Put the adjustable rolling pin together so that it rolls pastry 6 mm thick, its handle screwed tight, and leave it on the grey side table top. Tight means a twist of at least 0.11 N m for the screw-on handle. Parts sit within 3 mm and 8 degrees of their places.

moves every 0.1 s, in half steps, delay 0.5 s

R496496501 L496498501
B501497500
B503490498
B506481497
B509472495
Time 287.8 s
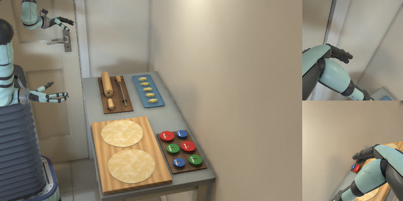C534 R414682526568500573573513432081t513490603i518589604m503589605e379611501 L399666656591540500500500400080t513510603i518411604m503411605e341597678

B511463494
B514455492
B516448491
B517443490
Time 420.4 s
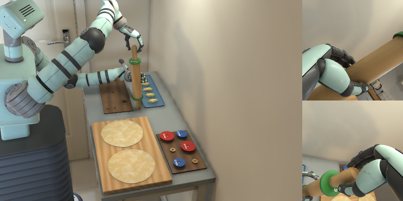C534 R487661585507600506593496463036t512514605i518562605m504563606e452623516 L490704589490474404401507509038t515487605i518436605m503436606e400725618

R497498497495436497500
R499498496495416497500e564542433
R499498496495406495500
R499498496495402495500
R497498497493400496500
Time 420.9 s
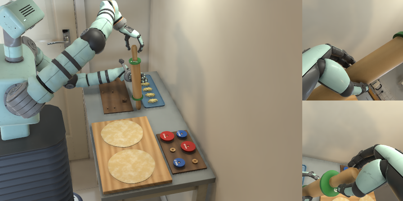C534 R487661585508600505595494470038t513514605i518564605m504564606e453623515 L490704589490474404401507509038t515487605i518436605m503435606e400725618

R497498497493400496500
R498498499495400495500
R500500498495400495500
R499500496493400496500
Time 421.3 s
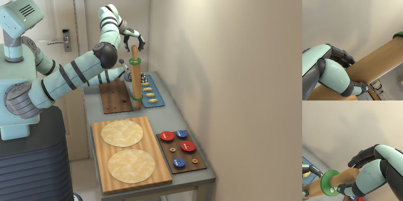C534 R487662585507600505594491533038t513514605i518564605m504564606e465631502 L490704589490474404401507509038t515487605i518436605m503436606e400725618

R499498496493400496500
R500498498495400495500
R498500499495400495500
R498500499492404494500
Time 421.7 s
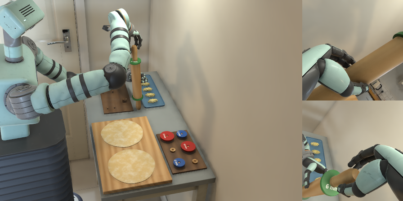C534 R486661584508600505545492589038t513514605i518564605m504564606e473645493 L490704589490474404401507509038t515487605i518436605m503436606e400725618

R498498499494416493500
R498496499495434495500
R498498499495464497500
hold
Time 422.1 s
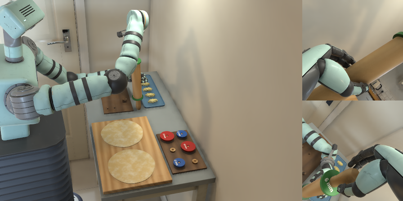C534 R487661584507600506471496596038t513514605i518564605m504564606e474653498 L490704588490474404401507509038t515487605i518436605m503436606e400725618

hold
hold
hold
hold
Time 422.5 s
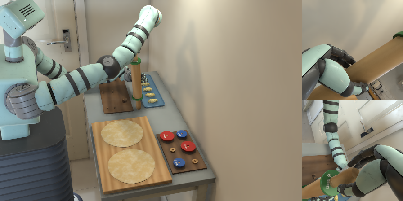C534 R487662584506600507424500565038t513514605i518564605m504564606e466648513 L490704589490474404401507509038t515487605i518436605m503436606e400725618

Rt500502500i499499500m500498500
Rt500506500i499495500m500494500
Ri500495500
Rt500505500i500495500m500494500
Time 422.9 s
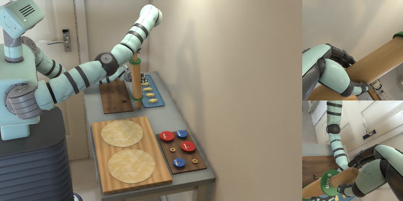C534 R487662584507600506423502564038t513514605i518564605m504564606e464646516 L490704589490474404401507509038t515487605i518436605m503436606e400725618

Rt500505500i500495500m500494500
Rt500504500i500495500m500494500
Rt500502500i500495500m500494500
Ri500498500m500498499
